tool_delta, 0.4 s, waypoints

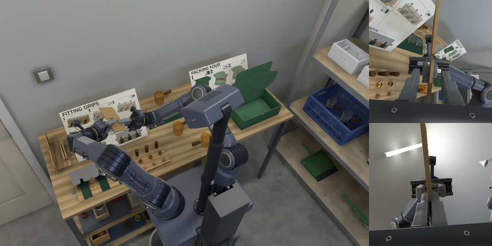R -260 1145 935, -67 -49 -56, -47 86 -19, 3. L -289 1123 904, 47 42 78, 46 -87 19, 32. Base. Camera 2323, 4 77 64, 100 -5 0

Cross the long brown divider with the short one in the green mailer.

R493497495496499501497 L512474438502501501500 B500500500
